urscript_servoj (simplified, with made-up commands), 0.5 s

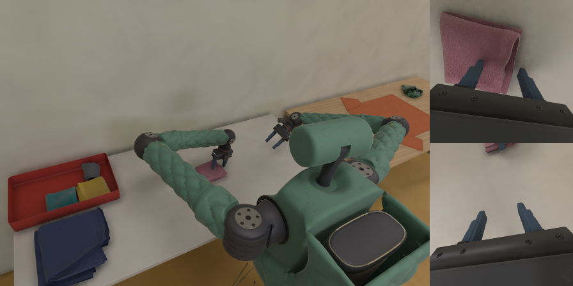R joints 88 75 -109 104 136 -54 -86, 676 -399 917, 0 74 -67, 100 0 0, 60. L joints 87 17 -109 97 83 -80 84, 708 -62 833, -1 17 -99, 3 -99 -17, 66. Torso joints 706. Base. Camera -257 599 1990, 64 -41 -65, -48 -88 9
right: servoj([1.5359, 1.3072, -1.8973, 1.8187, 2.3720, -0.9486, -1.4940])
right: rq_move(116)
left: servoj([1.5153, 0.2946, -1.9032, 1.6966, 1.4440, -1.3950, 1.4613])
left: rq_move(102)
set_torso([0.706])
set_base([0.000, 0.000, 0.0000])

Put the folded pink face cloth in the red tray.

right: servoj([1.5403, 1.3081, -1.8963, 1.8211, 2.3698, -0.9516, -1.4877])
left: servoj([1.5146, 0.2863, -1.9285, 1.6877, 1.4388, -1.3789, 1.4649])
left: rq_move(120)
set_torso([0.703])
set_base([0.000, 0.000, 0.0008])
